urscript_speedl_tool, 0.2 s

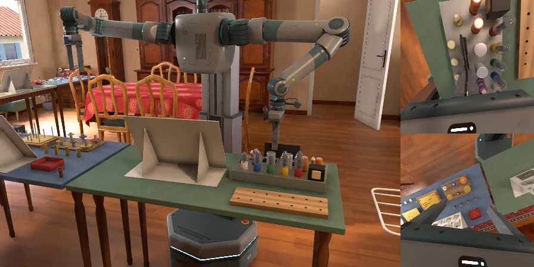R -632 158 1680, 0 100 0, 64 0 -77, 128. L 313 476 1331, 0 100 0, -36 0 -93, 4. Base. Camera 1394, -1 29 96, 100 2 0

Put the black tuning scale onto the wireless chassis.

speedl(in_tool([0.000, 0.000, 0.000, 0.00, 0.00, 0.00]), a=5) # right
rq_move(0) # right
speedl(in_tool([0.000, 0.000, 0.000, 0.00, 0.00, 0.00]), a=5) # left
rq_move(255) # left
set_base([0.000, 0.000, 0.00])
